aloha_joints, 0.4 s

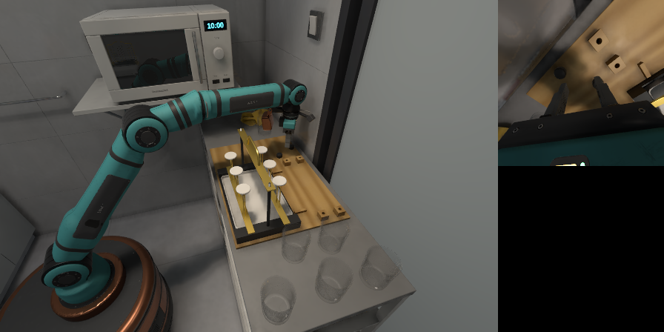R joints 4 37 57 0 86 -139, 1009 -66 858, -1 0 -100, -71 -70 1, 49. Base. Camera 421 -724 1420, 39 67 -63, 85 -52 -3
[0.069, 0.653, 0.993, -0.001, 1.496, -2.422, 0.45, 0.000, 0.000, 0.000]

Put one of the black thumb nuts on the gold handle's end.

[0.048, 0.639, 1.019, -0.048, 1.433, -2.396, 0.45, 0.000, 0.000, -0.001]
